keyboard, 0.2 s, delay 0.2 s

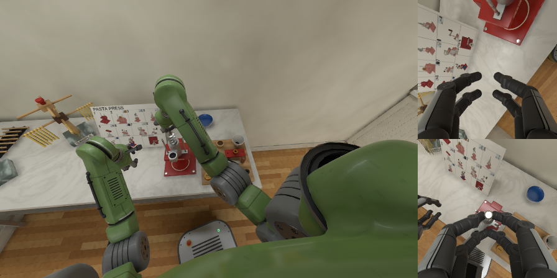R -174 447 402, -30 88 36, 76 -1 65, 7, tips 18 -9 145, 18 14 146, -18 6 146, -18 -4 146. L -366 576 315, -17 89 42, 39 45 -80, 21, tips 18 19 147, 18 -18 146, -18 -18 146, -18 18 146. Base. Camera 837, 0 81 59, 100 0 0

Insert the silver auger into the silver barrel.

R> f2 x7
